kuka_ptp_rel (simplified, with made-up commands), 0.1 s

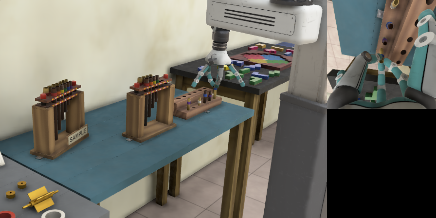R joints 31 77 70 0 33 -3, 583 -310 707, 0 0 -100, 88 -47 0, 7, tips 0 -11 146, 105 -34 135, 7 9 146, -7 10 146, -106 -34 135. Torso joints 770. Base. Camera -609 1001 1223, 71 -61 -34, -64 -77 5

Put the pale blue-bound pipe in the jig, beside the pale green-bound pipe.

PTP_REL {A1 0.00, A2 -1.79, A3 1.54, A4 0.00, A5 0.25, A6 0.00}
GRIP(0.0)
SET_index({index_x -1.7, index_y 0.5, index_z 0.3})
SET_little({little_x 1.5, little_y 0.5, little_z 0.3})
